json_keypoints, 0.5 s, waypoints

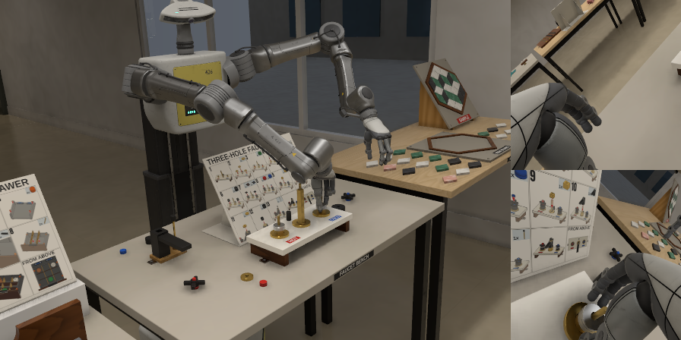R 655 65 96, 0 0 -100, -49 87 0, 41, tips 14 22 134, 26 79 136, 7 79 135, -11 43 71. L 641 384 172, 0 0 -100, -97 26 0, 61, tips 12 -12 134, 25 -90 135, 7 -90 135, -11 -43 71. Base. Camera 1693 -1121 717, -72 63 -30, 67 74 -6
{"right": {"points": [654.5, 65.5, 215.6, 669.5, 38.6, 95.6, 639.5, 92.0, 95.5], "thumb": [13.9, 21.8, 134.0], "index": [26.2, 79.2, 135.6], "middle": [6.9, 79.2, 135.4], "ring": [-11.0, 43.5, 71.4]}, "left": {"points": [641.1, 384.0, 291.7, 601.7, 394.6, 171.8, 680.0, 373.6, 171.6], "thumb": [12.3, -12.4, 133.8], "index": [25.4, -89.8, 135.1], "middle": [6.7, -89.6, 135.4], "ring": [-10.7, -43.2, 71.4]}, "base": [0.0, 0.0, 0.000]}

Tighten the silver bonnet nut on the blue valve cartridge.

{"right": {"points": [655.5, 66.1, 215.6, 667.8, 43.4, 95.7, 643.0, 88.0, 95.6], "thumb": [14.8, 26.8, 134.0], "index": [25.6, 72.9, 135.6], "middle": [6.9, 73.9, 135.5], "ring": [-10.8, 43.6, 71.1]}, "left": {"points": [641.2, 383.6, 291.9, 601.7, 394.2, 172.0, 680.1, 373.2, 171.8], "thumb": [12.3, -12.2, 133.8], "index": [25.4, -89.0, 135.4], "middle": [6.6, -89.1, 135.7], "ring": [-10.7, -43.0, 71.8]}, "base": [0.7, -0.2, 0.000]}
